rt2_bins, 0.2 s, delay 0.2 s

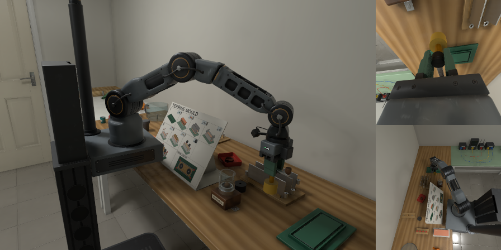R 392 -491 991, 0 -1 -100, 100 9 0, 25. Base. Camera -201 -940 1364, 49 82 -31, 86 -51 2

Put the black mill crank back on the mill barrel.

0 112 151 141 128 128 128 255 128 128 128
